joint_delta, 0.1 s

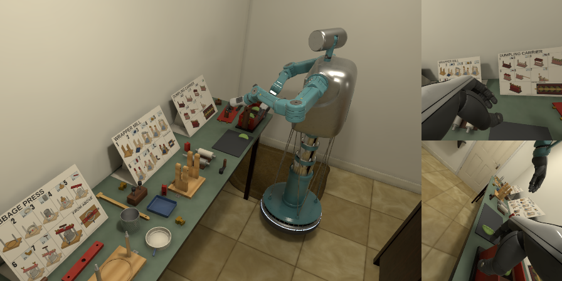R joints 64 24 -96 112 37 -46 26, 345 56 110, 9 6 -99, 29 95 9, 29, tips 15 16 124, 15 78 126, 7 43 74. L joints 39 89 -45 128 50 -48 94, 450 346 276, 24 -43 -87, -87 -50 0, 22, tips 15 -28 124, 21 -65 125, 4 -65 125. Torso joints 403. Base. Camera -106 1918 1175, 33 -76 -56, -89 -44 7

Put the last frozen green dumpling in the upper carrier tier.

R502382456415398476470501t500500500i500500500m500500500 L499500499500498502501501t499500500i500500500m500500500 T501
